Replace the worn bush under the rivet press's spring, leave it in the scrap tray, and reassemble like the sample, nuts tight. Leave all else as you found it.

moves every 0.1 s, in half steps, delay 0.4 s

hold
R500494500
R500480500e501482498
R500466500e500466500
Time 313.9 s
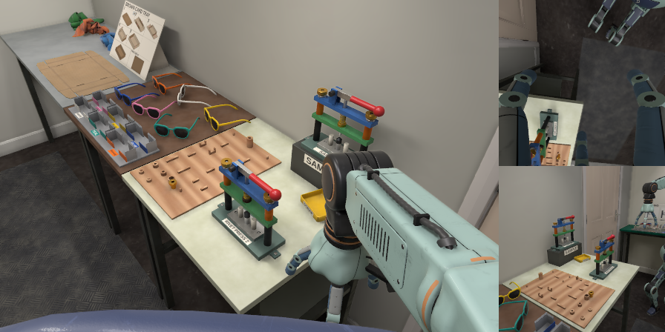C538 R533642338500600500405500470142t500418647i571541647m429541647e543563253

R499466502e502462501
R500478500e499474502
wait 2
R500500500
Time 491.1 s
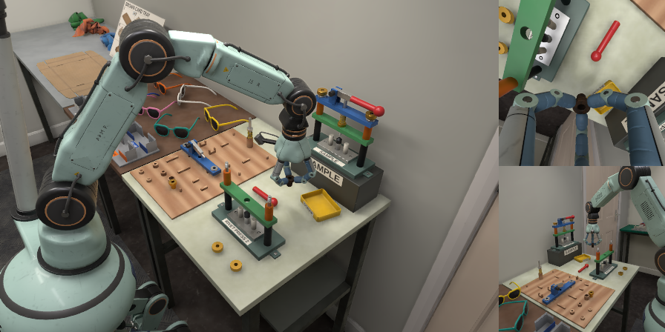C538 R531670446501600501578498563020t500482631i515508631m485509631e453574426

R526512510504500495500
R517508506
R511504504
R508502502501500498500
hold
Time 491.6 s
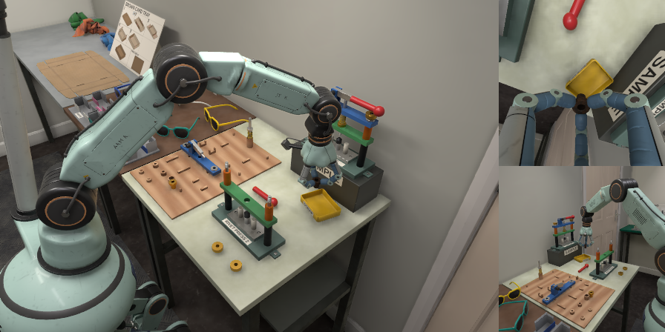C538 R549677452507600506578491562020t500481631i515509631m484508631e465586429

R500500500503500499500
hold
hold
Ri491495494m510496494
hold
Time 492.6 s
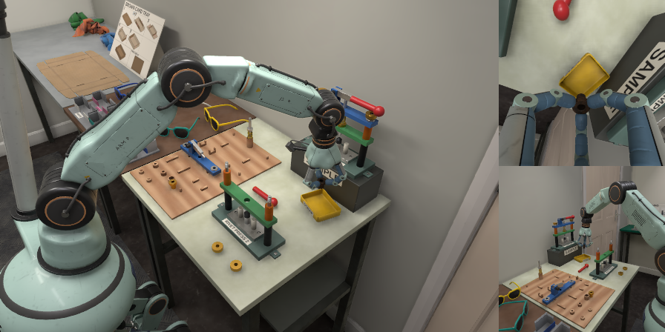C538 R552679453509599508578488562020t500481631i515508631m484508631e467588429

R504554508
R504552508
R502546507501500498500
R501536504
R501524503
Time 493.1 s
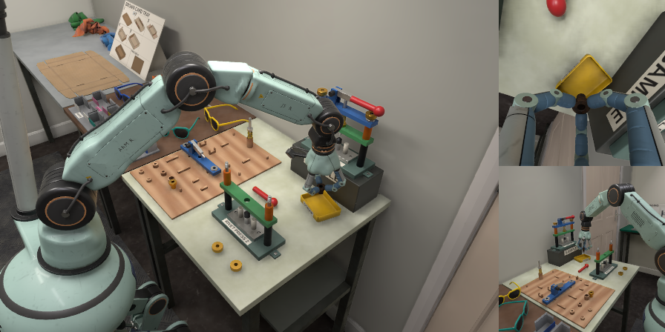C538 R553688455510599508578487562020t500481631i515508631m484508631e470592430

R501514503
R501508503
R500502500
hold
hold
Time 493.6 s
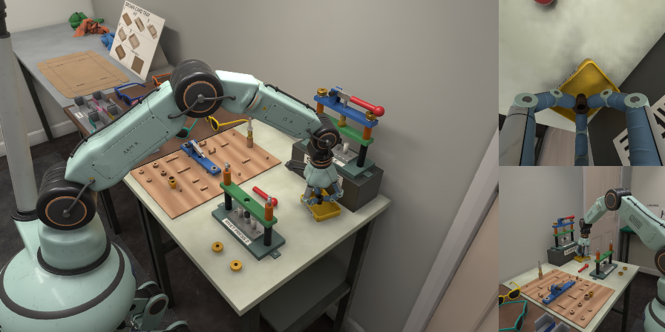C538 R554697456511599508578487562020t500481631i515508631m484508631e472595431

hold
R500504500
R500506500
R500508500
R500508500
R500508500
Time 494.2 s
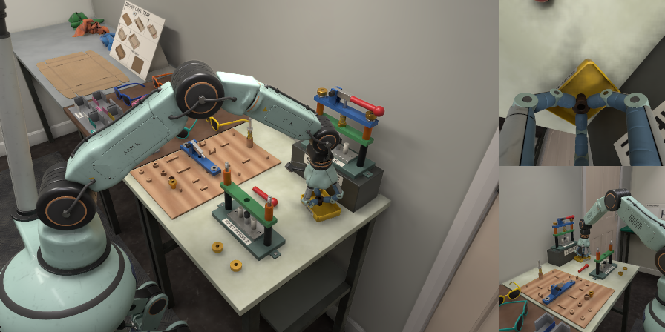C538 R554698456511599508578486562020t500481631i515508631m484508631e473596432

R500506500
R500506500
R500508500
R500500500
hold
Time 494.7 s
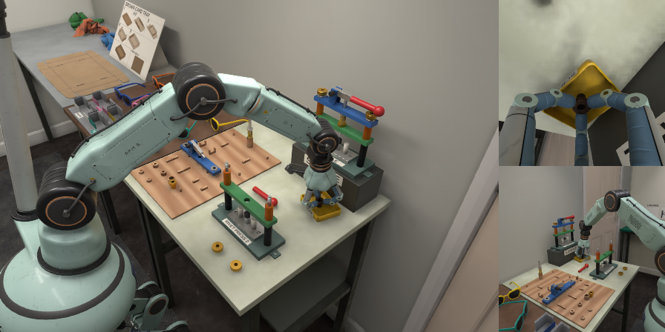C538 R554700456511599508578487562020t500481631i515508631m484508631e473597432

hold
hold
hold
hold
Rt500504498i492496495m508497495
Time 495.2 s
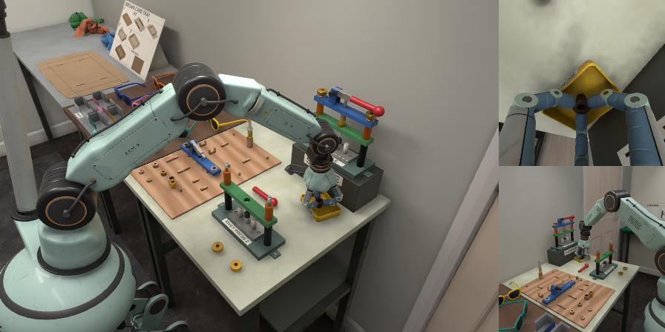C538 R554701456511599508578487562020t500482631i515508631m484509631e473597432

Rt500502499i497498498m503499498
Rt500499500i501500500m499500500
Rt500497500i502502500m498501500
Rt500496500i503502500m497502500
R500500500
Rt500497500
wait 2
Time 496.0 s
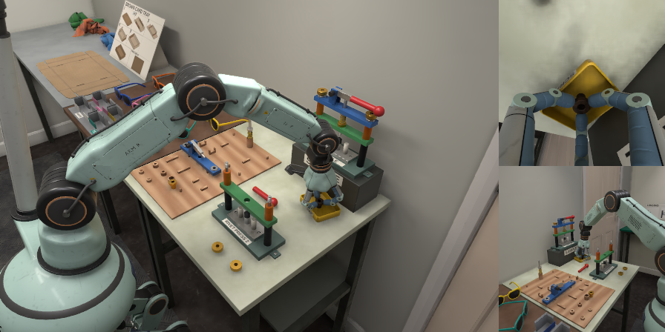C538 R554701456511599508578487562025t500479631i517510632m482510632e473597432

R500500500
R500498500t500499501
R500494500
R500488500497500501500t500500501i501501500
R500476500497500503500m499500500
R500464500496500505500i502501501m499501501
R502444501493500508500
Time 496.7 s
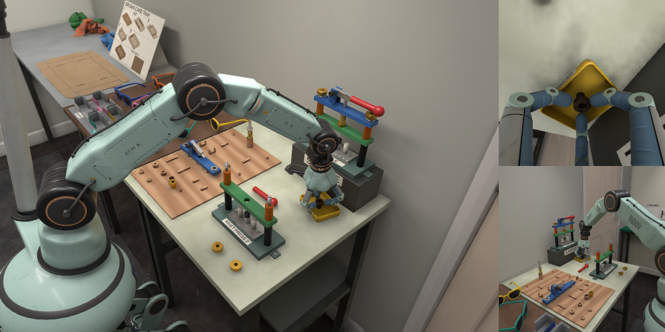C538 R554701456511599508578487562029t500476631i519511632m480511632e473597432

R497428501490500511500t500500501
R468426500493500510500
R433434499496500507500
R406446499497502503500
R395460500497504503500
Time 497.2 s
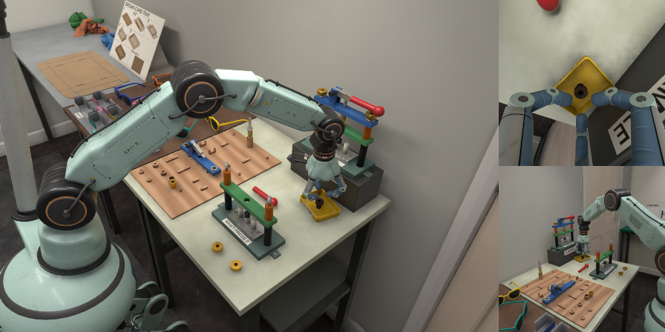C538 R553688456505600503578495562031t500476632i521512633m480512633e472595432

R395472514499516502500
R399482535501532503500
R404488551499544502500
R407494560499552502500
R410496565501556503500
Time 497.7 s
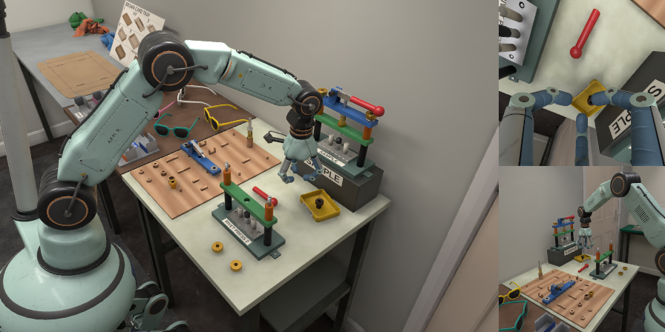C538 R532675456502600500580499560031t500476633i521512633m480512633e458580431

R410496565501558503500
R408498563500556500500
R404500562500554500500
R399508545501544503500
R396518523501528503500
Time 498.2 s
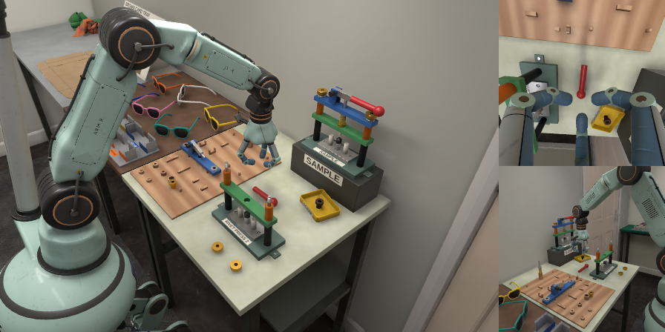C538 R504673473501600500599499514031t500476633i521512633m480512633e439568433

R394526502502514501500
R394532491
R397534486
R395536485
R403532488
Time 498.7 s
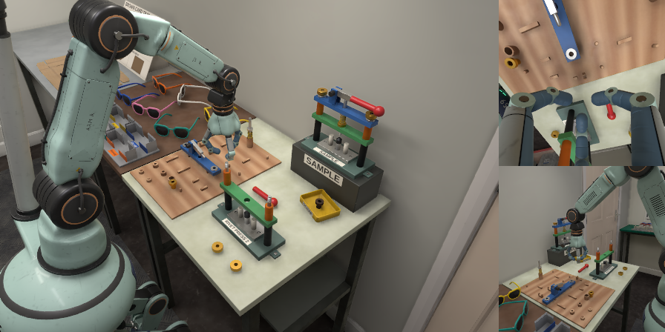C538 R477676483501600500598499480031t500476633i521512633m480512633e427563432

R409530488
R430522490
R452516493
R470510497
R478506497
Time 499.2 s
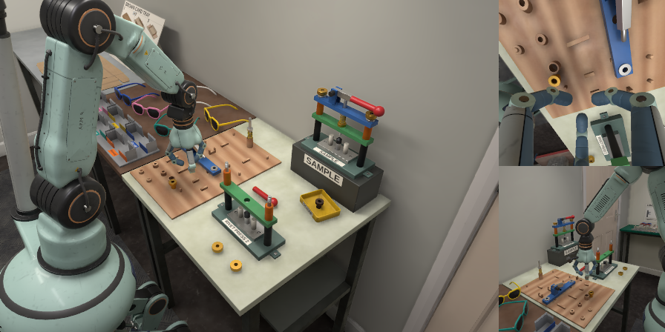C538 R450685480502600500598498480031t500476633i521512633m480512633e420559428

R486504498499500502500
R490504499
hold
hold
hold
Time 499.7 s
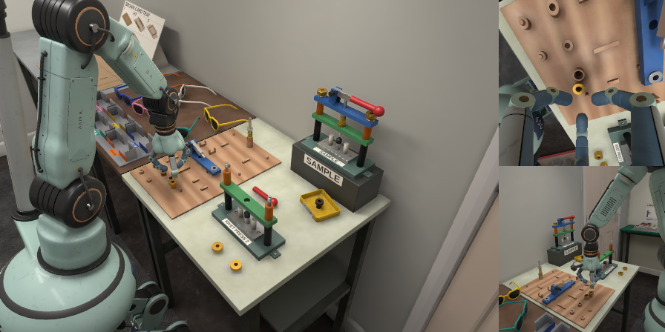C538 R442688478501600500598499480031t500476633i521512633m480512633e418559427

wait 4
R500510500t500498500i502501500m498501500
R500520500
R500528500
R500534500502502501500
R500534500
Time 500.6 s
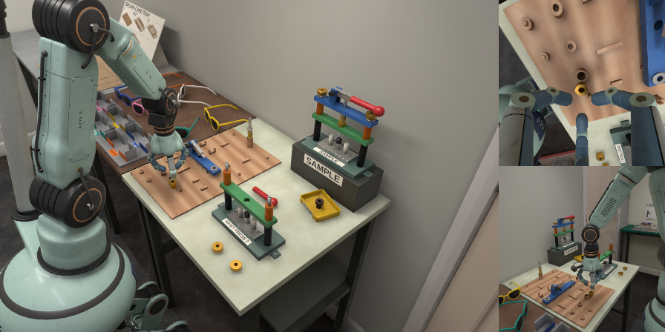C538 R441689478500600500598500480031t500476633i521512633m480512633e418559428

R500532500
R500524500
R500516500
R499512497
R501508498
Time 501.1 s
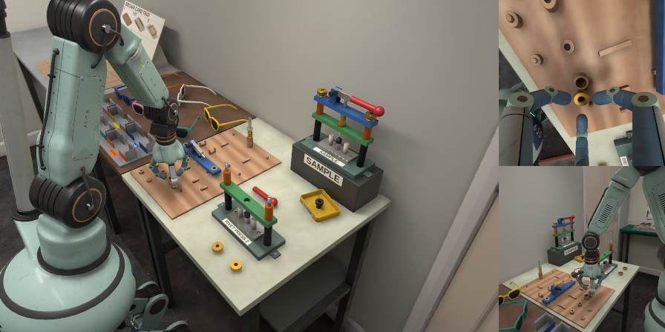C538 R441697479500600501598500479035t500474633i523513633m478513633e421561434

R500504500
hold
hold
hold
Rt500506500i495497500m504497500
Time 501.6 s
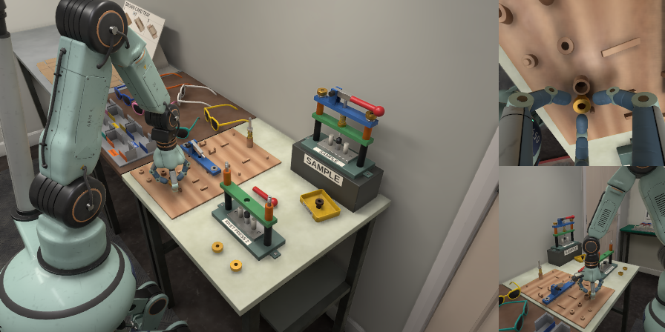C538 R441701478500600501598500479035t500474633i523513633m478513633e423563437

hold
Rt500505500m505497500
Rt500503500i495497500m505498500
Rt500503500i495497500m505498500
Rt500501500i499500500m502499500
Rt500503497i494497496m506497496
Rt500507494i488493491m512493491
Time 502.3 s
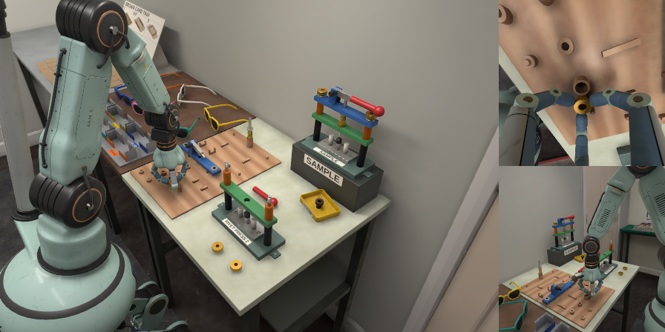C538 R441701478500600501598500479024t500480633i518510633m482510633e423563437

Rt500511492i484491487m516491487
Rt500508495i487492490m512493491
R500496500t500506497i490494494m509495495
R500488500i490494494
R500476500m509496495
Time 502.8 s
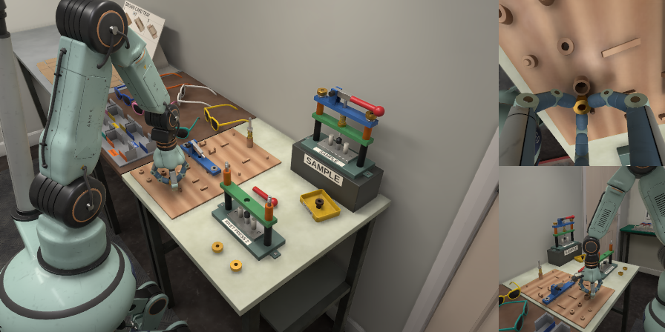C538 R441701478500600501598500479019t500482632i515509632m485508632e423563437

R500466500t500506496
R501452498500496500500
R504432493500488500500
R511414480500470500500
R519400466498448499500t500508496i489492492m511495493
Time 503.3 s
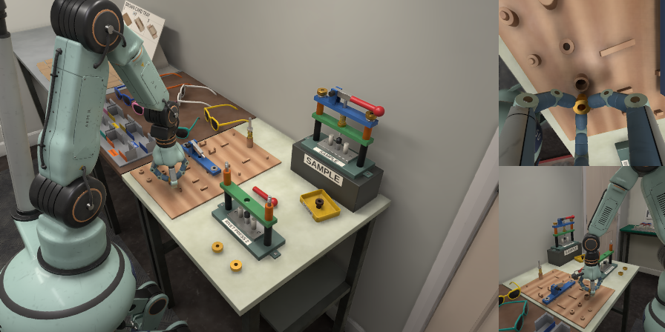C538 R441697478500600501598500479019t500482632i515509632m485508632e422562435

R531398455498434499500t500509495i488491491m512494492
R546404448498432499500t500510494i486490489m514493490
R560416444498438499500i486491489
R571426441498442499500m513493491
R580436440498448499500
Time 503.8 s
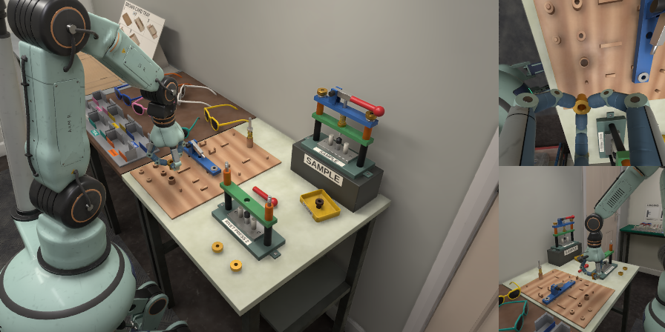C538 R445673471501600501599499514019t500482632i516509632m485508631e410555413

R589448438498458499500
R596468438498474499500
R604486437496488499500
R606500439
R610506439
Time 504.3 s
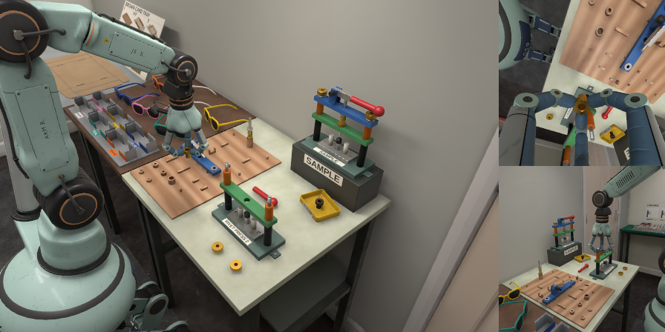C538 R463653455500600502580499560018t500482632i516508632m486507631e400554407

R597522445
R577548457
R553560473499500497500
R532554485
R515542492
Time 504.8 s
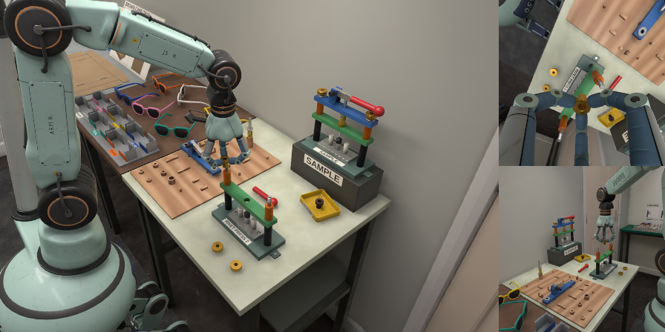C538 R491653439500600501576499564018t500482632i516508631m486507631e414556417

R508530494
R508520496t500507496i491493493m508496495
R505512497t500506496
R503508499
Rt500507496
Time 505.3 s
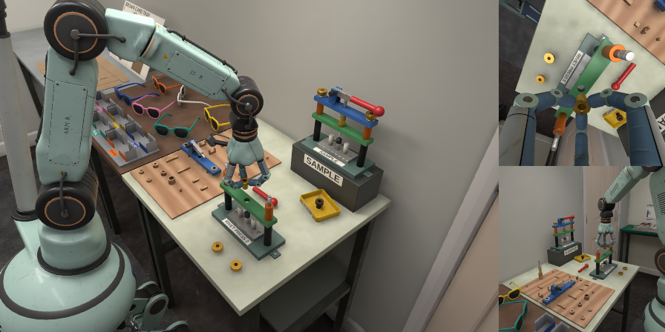C538 R499665435501600500576499565018t500482632i516508631m486507631e425559419

hold
hold
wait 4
R500502500
R500506500499500502500
R500510500
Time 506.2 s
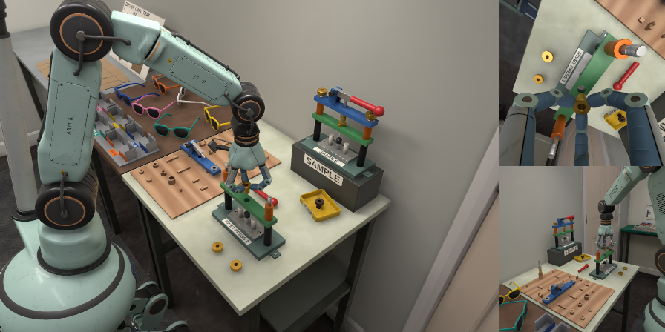C538 R500667435501600500576499565019t500481632i516508631m486508631e426559420

R500512500
R500512500
R500510500499500502500
R500510500m507495496
R502510501
R500510500499500502500
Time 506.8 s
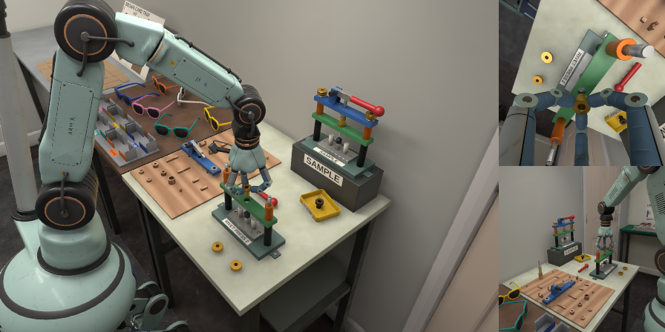C538 R500670435500600500576500565019t500481632i516508631m486508631e428560420

R500510500
R500510500
R500510500
R500510500
R500510500
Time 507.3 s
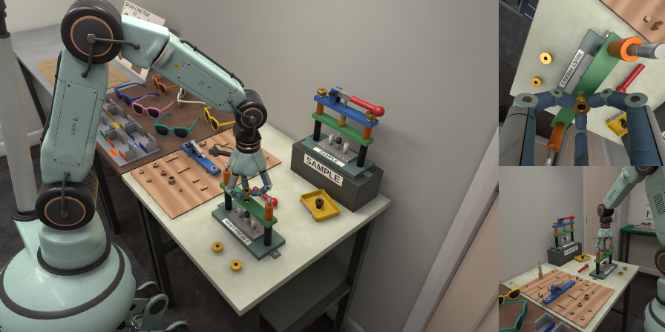C538 R500672435499600499576502565019t500481632i516508631m485507632e430561421

R500510500
R500512500499500502500i492493495m508496495
R500510500t500509495i490492494m510495494
Rt500510494i489491493m512494493
R500498500t500511493i487491491m513494491
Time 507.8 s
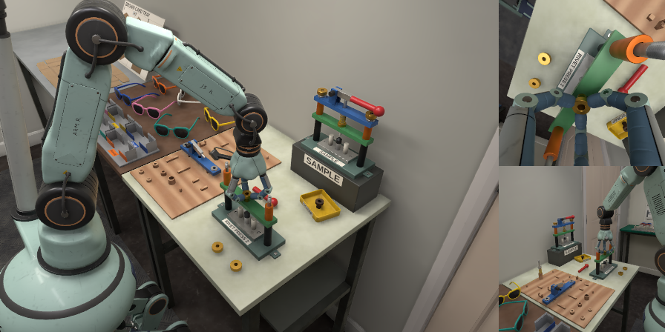C538 R500675435499600499576502565019t500481632i515508631m485507632e432561421

hold
Ri487490491m512493492
hold
hold
hold
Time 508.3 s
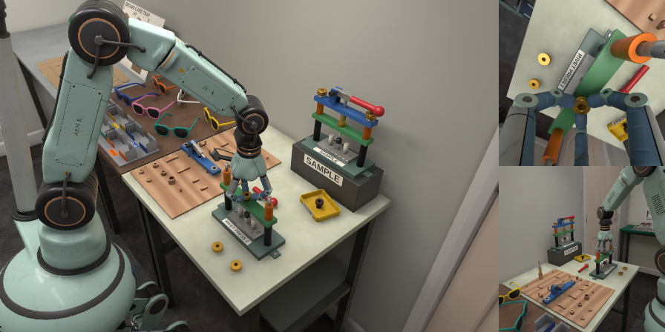C538 R500676435498600499576502564018t500482631i516508631m486507631e433562421

Rt500505497i493495496m506497496
Rt500500499i499500500m501500500
Rt500498500i502501500m498501500
Rt500496500i503502500m497502500
Ri503501500
Ri502501500m498501500
Ri502501500m497502500
Rt500500501i501502501m497502501
R500498500m498502501
R500494500503500499500t500500501
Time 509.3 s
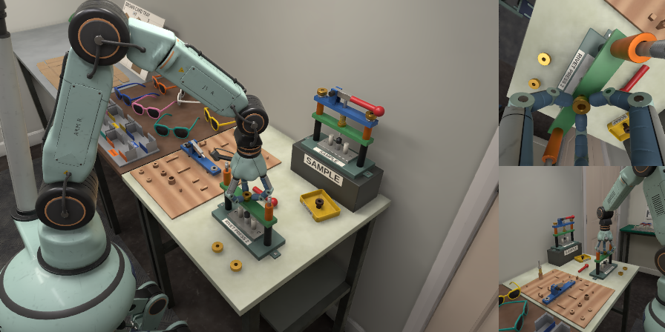C538 R500676435498600499576502565027t500477632i519510632m482509631e433562421

R497490501503500497500
R498488499501500496500
R498488499
R500490500501500498500
R500494500
R500496500m499501500
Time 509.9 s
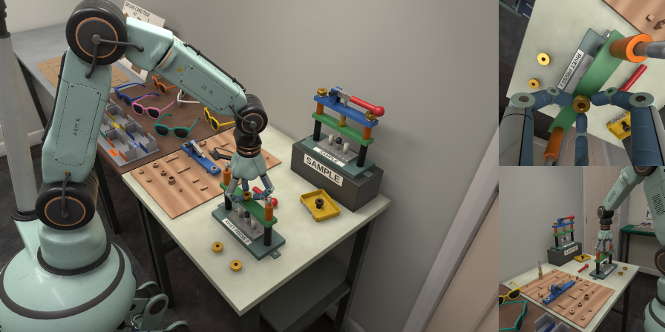C538 R500674435499600500576500564030t500476633i520511633m480511632e430561421

hold
hold
hold
Rt500505500i495498500m504498500
hold
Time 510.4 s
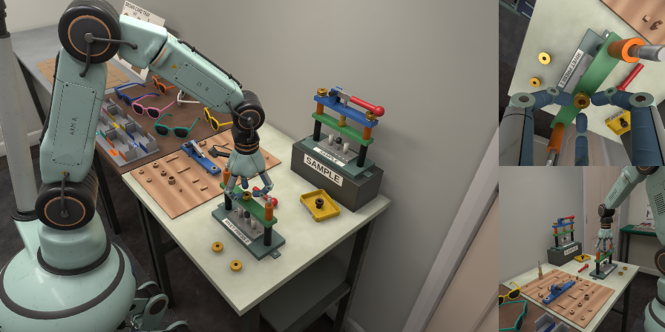C538 R500672435500600501576499564031t500476633i520511633m480511632e429560420

Rt500505500i495497500m504498500
Rt500504500i496497500m504498500
Rt500503500i496497500m504498500
Rt500504500i495497500m504498500
Rt500504500i495497500m504498500
Rt500504500m504497500
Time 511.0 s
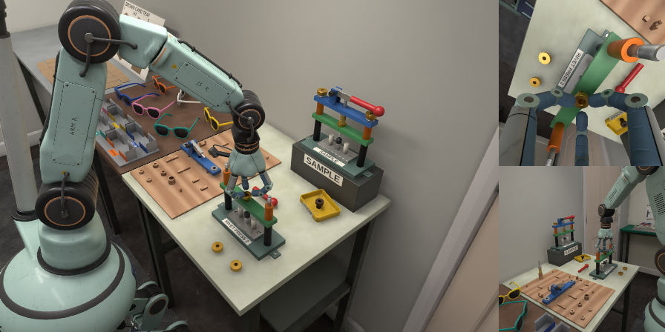C538 R500672435500600501576499564021t500482633i515509633m483510632e429560420

Rt500504500m504497500
Rt500502499i497498498m502499499
Rt500505496i493496494m507496495
Rt500501500i500501500m501499500
R500504500i502501502
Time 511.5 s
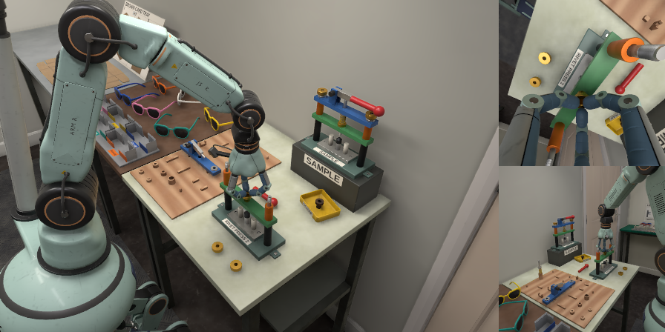C538 R500672435500600501576499564008t500488633i509505633m489507633e429560420

R500508500
R500510500
R500512500
R500516500i501501501
R500518500t500499501m500501501
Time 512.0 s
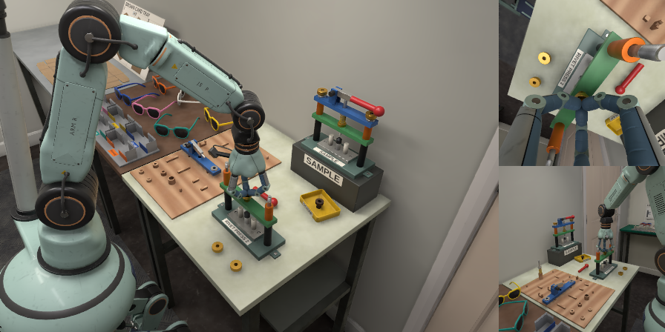C538 R500673435500600501576499564003t500490632i508505632m491505632e429560420

R498520499i502501501
R498520499
R500520500500500500500i502501502
R500520500t500498502m500501502
R500520500
